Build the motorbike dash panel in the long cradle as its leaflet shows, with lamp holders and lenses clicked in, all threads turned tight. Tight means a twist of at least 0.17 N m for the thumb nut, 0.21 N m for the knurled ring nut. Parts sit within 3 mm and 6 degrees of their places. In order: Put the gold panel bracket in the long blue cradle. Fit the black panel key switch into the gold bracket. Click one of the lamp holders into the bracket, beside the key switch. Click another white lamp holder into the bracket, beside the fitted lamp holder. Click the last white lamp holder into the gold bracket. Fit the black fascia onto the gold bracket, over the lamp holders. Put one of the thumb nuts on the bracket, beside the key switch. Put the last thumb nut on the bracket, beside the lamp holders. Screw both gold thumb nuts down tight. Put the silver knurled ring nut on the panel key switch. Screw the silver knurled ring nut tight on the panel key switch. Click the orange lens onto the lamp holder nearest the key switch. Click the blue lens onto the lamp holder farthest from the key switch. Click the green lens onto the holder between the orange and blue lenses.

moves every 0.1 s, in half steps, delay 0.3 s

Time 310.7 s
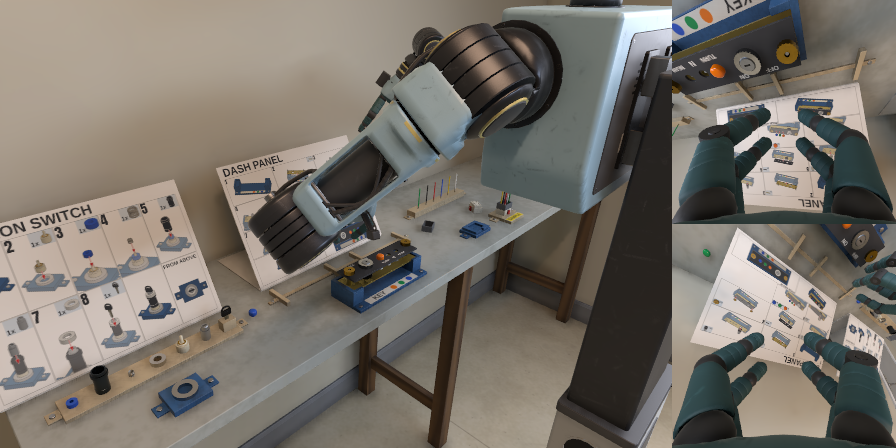C526 R520574528447584510481500402040t519472631i519528631m481528631r481472631e624547526 L501619484472582550413501451028t518522631i519478631m481478631r481522632e487570385

L389500443499416501500
L391502445499416501500
L395502446499416501500
L404506451499416501500e505500534
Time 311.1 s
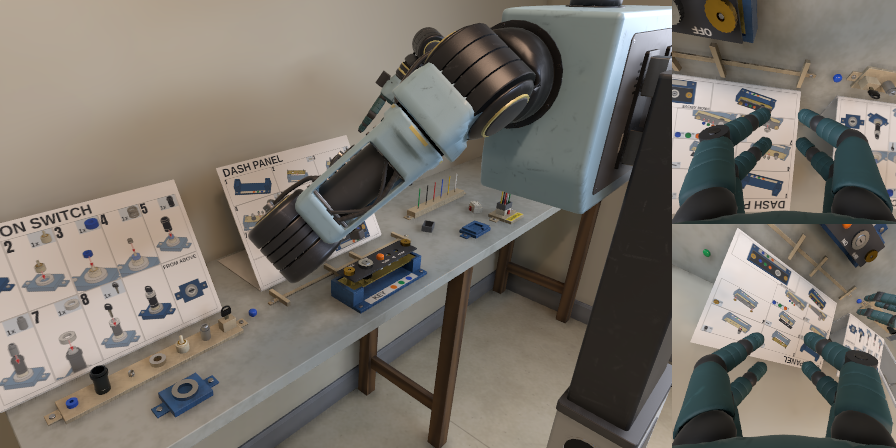C526 R520574528447584510481500402040t519472631i519528631m481528631r481472631e624547526 L482619474453582532446501416028t518522631i519478631m481478631r481522632e488571382

L417514458499418501500e508500545
L432540468499420501500e517506559
L448564474500426500500
L468574485500444500500
